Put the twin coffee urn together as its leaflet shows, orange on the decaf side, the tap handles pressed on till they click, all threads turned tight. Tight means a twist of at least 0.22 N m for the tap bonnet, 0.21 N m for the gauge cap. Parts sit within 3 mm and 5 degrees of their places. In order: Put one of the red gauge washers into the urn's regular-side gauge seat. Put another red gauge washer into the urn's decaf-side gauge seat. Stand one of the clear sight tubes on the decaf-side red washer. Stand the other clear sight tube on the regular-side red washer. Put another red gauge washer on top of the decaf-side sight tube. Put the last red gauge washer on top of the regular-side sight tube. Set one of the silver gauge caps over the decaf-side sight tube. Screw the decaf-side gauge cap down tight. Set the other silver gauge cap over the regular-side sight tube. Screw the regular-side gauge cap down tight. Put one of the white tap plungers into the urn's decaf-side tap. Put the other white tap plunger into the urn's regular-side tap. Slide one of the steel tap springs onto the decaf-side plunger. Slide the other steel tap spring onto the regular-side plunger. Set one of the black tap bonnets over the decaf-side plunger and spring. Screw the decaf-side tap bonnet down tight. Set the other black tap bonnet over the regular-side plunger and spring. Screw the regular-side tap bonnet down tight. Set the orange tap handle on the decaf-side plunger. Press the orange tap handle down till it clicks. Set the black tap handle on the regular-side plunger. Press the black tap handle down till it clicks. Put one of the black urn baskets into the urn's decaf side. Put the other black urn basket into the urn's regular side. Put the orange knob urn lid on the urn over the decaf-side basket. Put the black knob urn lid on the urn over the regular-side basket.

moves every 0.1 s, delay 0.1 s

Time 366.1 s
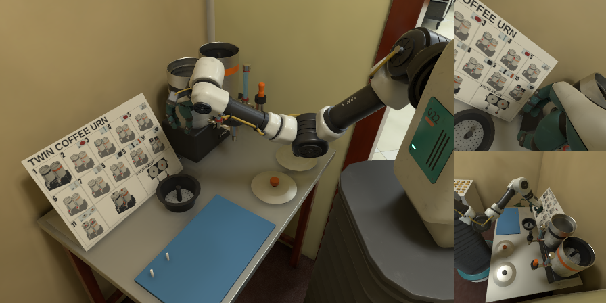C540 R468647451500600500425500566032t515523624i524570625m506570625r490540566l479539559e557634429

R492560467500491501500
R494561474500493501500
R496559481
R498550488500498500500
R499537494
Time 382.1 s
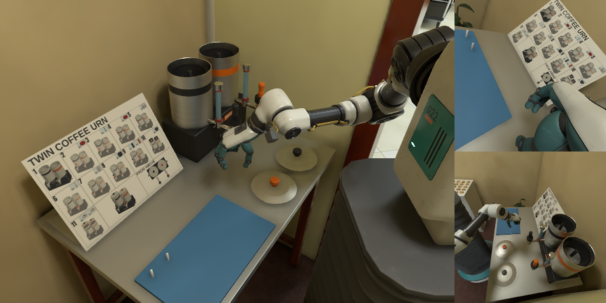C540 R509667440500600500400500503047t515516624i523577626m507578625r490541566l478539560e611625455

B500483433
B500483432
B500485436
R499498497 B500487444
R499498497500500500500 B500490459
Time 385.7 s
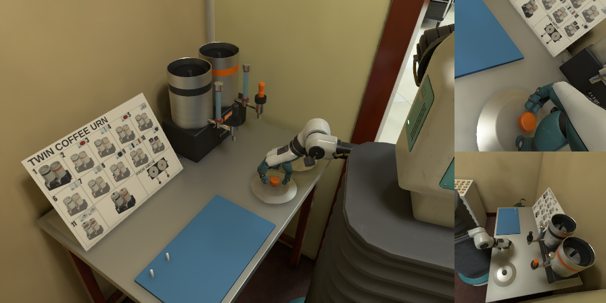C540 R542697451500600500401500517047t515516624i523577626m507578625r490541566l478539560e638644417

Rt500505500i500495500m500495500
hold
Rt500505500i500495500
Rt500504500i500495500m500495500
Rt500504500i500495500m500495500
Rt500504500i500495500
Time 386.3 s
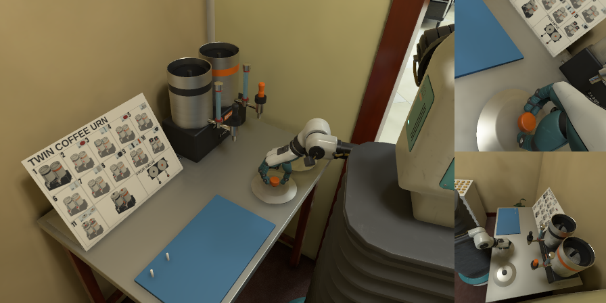C540 R542697451500600500401500517034t515522624i523570626m507571625r490541566l478539560e638644417

Rt500504500i500494500m500495500
Rt500505500i500494500m500495500
Rt500505500i500499500
Rt500505499i500497499m499499499
Rt501513497i499494498m499496498r500500498l501500498
Rt502520494i499489497m499492497r500500497
Rt502522493i498489496m500491496l501500497
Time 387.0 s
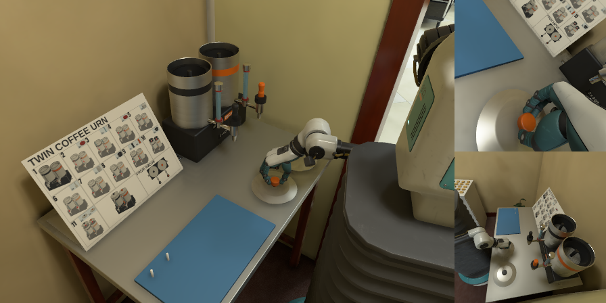C540 R542697451500600500401500517025t515526625i524565626m506566625r490541565l479539559e638644417

Rt502522493i498487496m500489496r500500497l501500497
Rr500500497
Rl500500498
Rr500500497l500500498
R499497500
R499489500r500501497l500501498
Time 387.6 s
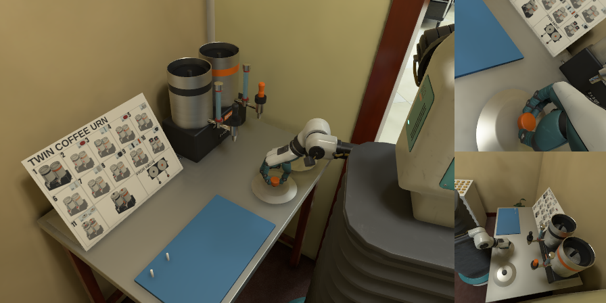C540 R542697451500600500401500517023t515527624i524565625m506566625r490540560l479539554e638644417

R499478501500502500500
R498462504500506500500
R497447509500510500500r499501498l500501498
R496436515500514500500
R495432520500518500500
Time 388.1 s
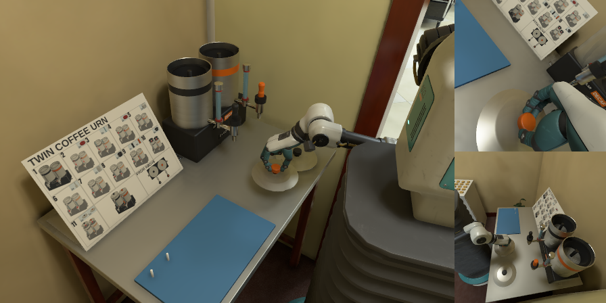C540 R542681454500600500404500526023t515527624i524565625m506565625r490542557l479541552e639643421

R494432524500521500500
R493431527500522500500m500490497r500501499l500501500
R492433529500523499500
R490434532501523499500
R486438536501522499500
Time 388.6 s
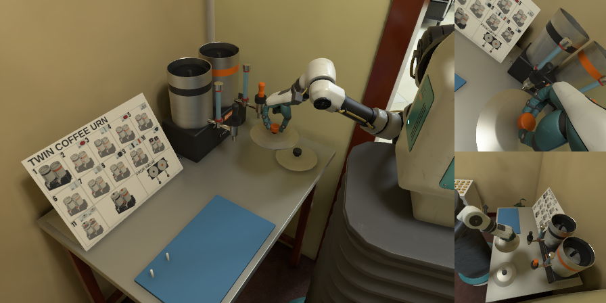C540 R539649466500600499419500558023t515527624i524565625m507566625r490543556l478542551e631639441

R482442541500521499500
R478448545500518499500
R475452548500515500500
R472457551501510500500
R470462552
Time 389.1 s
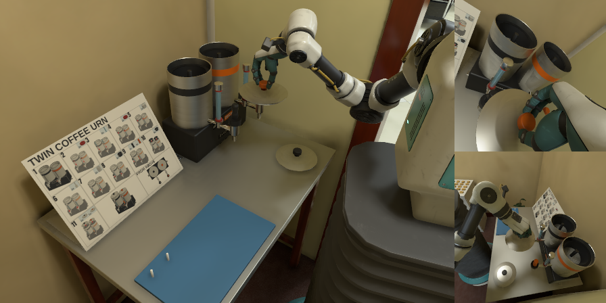C540 R529623488500600499440501580023t515527624i524565625m507566625r490543556l478542551e606629462

R467467554
R465471556
R464475556
R464479556
R465483553
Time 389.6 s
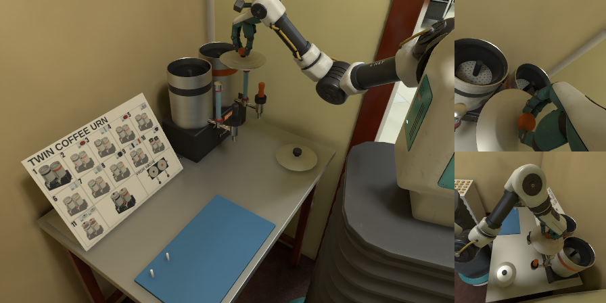C540 R513609516501600499442501582023t515527624i524565625m507566625r490543556l478542551e581616468

R468487549
R471492544
R475499539
R478505535
R483511526
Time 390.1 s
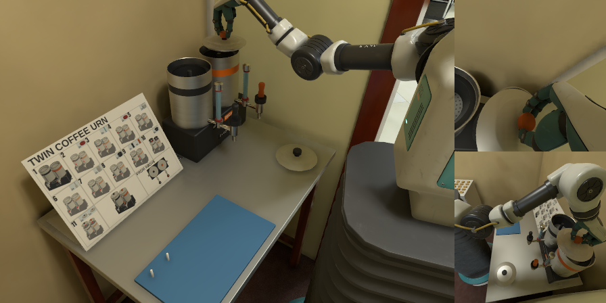C540 R498606539501600499442502581023t515527624i524565625m507566625r490543556l478542551e561597468

R489516515
R495515506
hold
hold
hold
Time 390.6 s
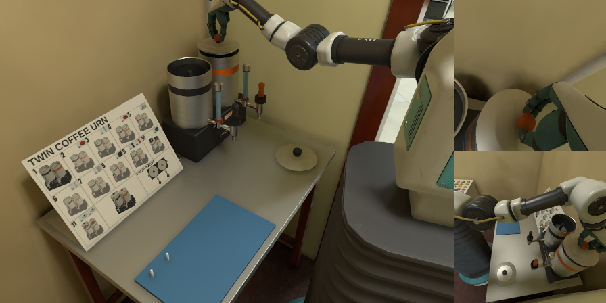C540 R494612545500600500442500581023t515527624i524565625m507566625r490543556l478542551e557589467

hold
hold
R502498497
R503498497
hold
hold
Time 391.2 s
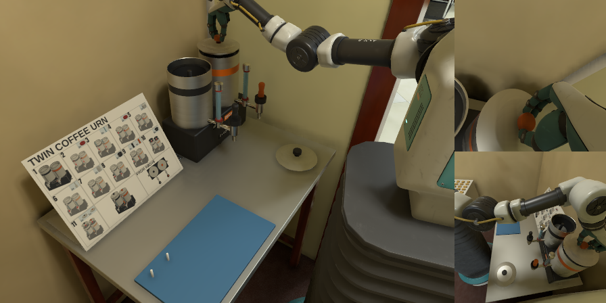C540 R494612545500600500442500581023t515527624i524565625m507566625r490543556l478542551e557590467

hold
R501498498
R501499498
R501502498
R502504498
R502504498
R501504498
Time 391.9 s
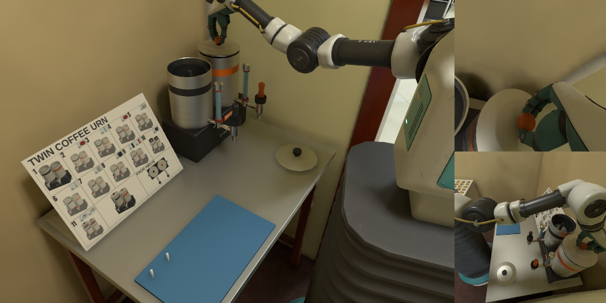C540 R495614545500600500442500581023t515527624i524565625m507566625r490543556l478542551e557591467

R501504498
R501504498
R501502498
hold
hold
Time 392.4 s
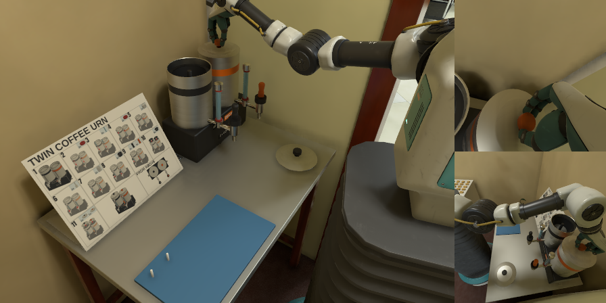C540 R494616545500600500442500581023t515527624i524565625m507566625r490543556l478542551e558593467

Rt501511497i499494498m500495498
Rt500499500i500499500m500499500
Rt500498500i500502500m500502500
Rt500496500i500504500m500504500
Rt500491500i500512500m500511500r500499502l500499501
Rt500490500i500513500m500512500r500497503l501498505
Rt500494500i500508500m500508500r500498506l500499503
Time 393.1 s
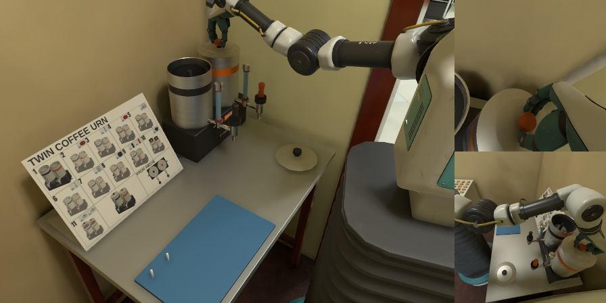C540 R494617545500600500442500581038t515520625i524572626m507573625r490542557l478541552e558593467

Rm500502500r500499504l501499506
Rr500500503l501499504
Rr500500502
Rr500500502l500500502
Rr500500502l500500502
Rr500500502l500500501
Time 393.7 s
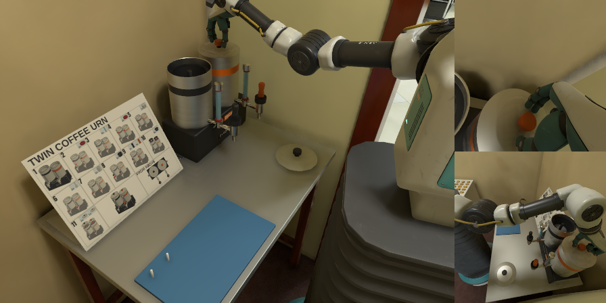C540 R494617545500600500442500581047t515516624i524578626m507577625r490540564l478539559e558593467

Rr500500502
R501492498r500500502
R502483498
R503474493500501500500
R506468484
R509474472500502500500
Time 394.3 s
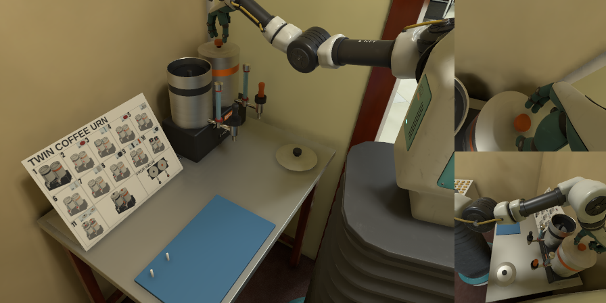C540 R495610544500600500442500582047t515516624i524578626m507577625r490540566l478539560e557591467

R514490461500503500500
R517505454499504500500
R520517446499505500500
R522526442499506500500
R527536441499507499500
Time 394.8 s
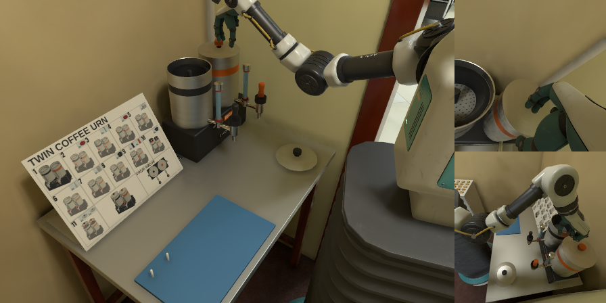C540 R502610524499600501448499585047t515516624i524578626m507577625r490540566l478539559e565607464

R532541446499508499500
R537545454499509499500
R541548461499509499500
R545550469499509500500
R548552474499509500500
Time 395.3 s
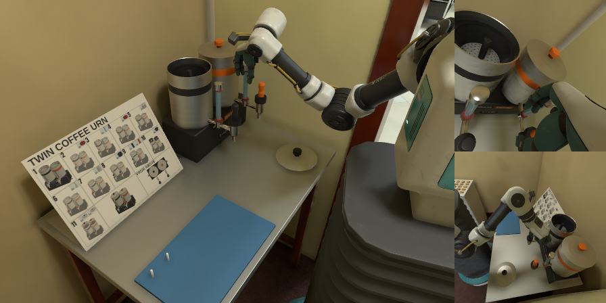C540 R519631501500600501460499592047t515516624i524578626m507577625r490540566l478539559e584630455

R549552480499509500500
R549552484500509499500
R549552488500508499500
R549552490500508499500
R549553490499507500500
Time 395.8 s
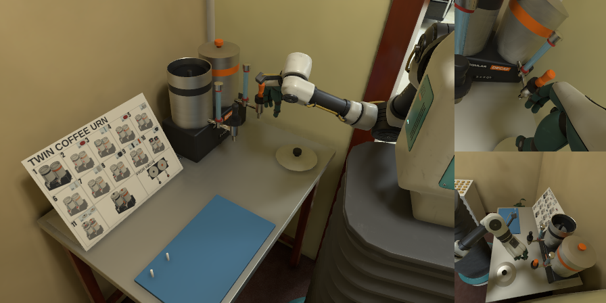C540 R543657494500600501474499596047t515516624i524578626m507577625r490540566l478539559e619637450

R548554491499506500500
R544552492500504500500
R539549493500503500500
R528541494
R517530496
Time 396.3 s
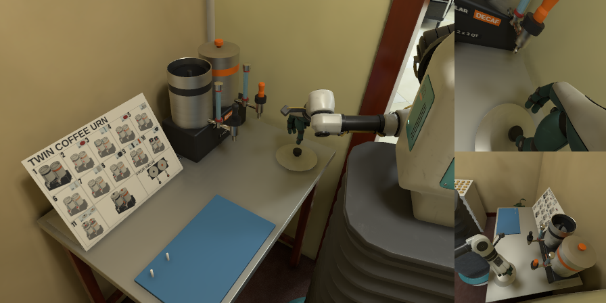C540 R565682490500600500482500598047t515516624i524578626m507577625r490540566l478539559e646632445

R507516497
hold
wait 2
R499499500
R499500500
R498506500
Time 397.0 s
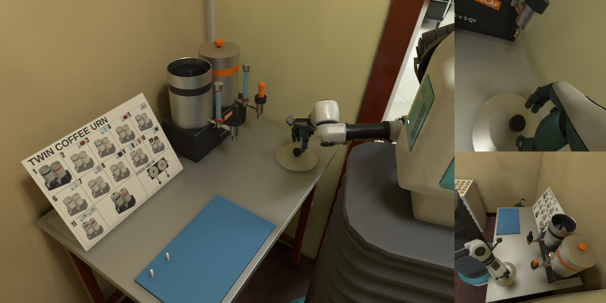C540 R568688489500600500482500598047t515516624i524578626m507577625r490540566l478539559e649632441

R497513500
R497518500
R498519499
R499513499
hold
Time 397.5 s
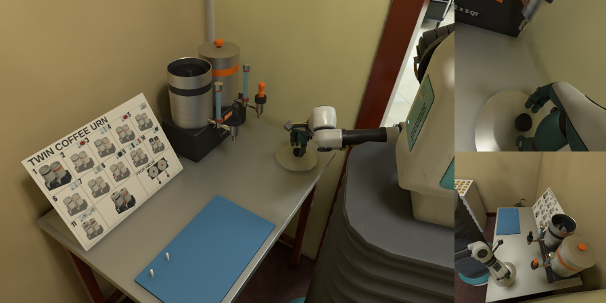C540 R567695490500600500482500598047t515516624i524578626m507577625r490540566l478539559e647635437

hold
hold
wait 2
R498499500
R498499501
hold
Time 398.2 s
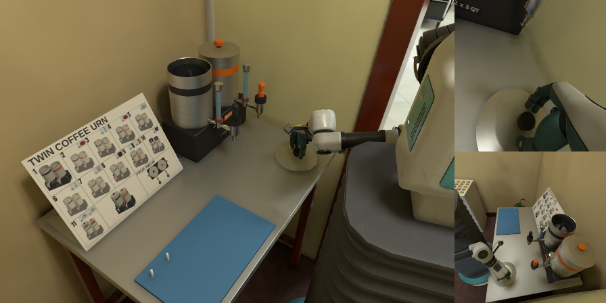C540 R567697490500600500482500598047t515516624i524578626m507577625r490540566l478539559e646636436

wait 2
Rt500505500i500495500m500495500
hold
Rt500505500i500495500m500495500
Rt500505500i500494500m500495500
Rt500504500i500494500m500495500
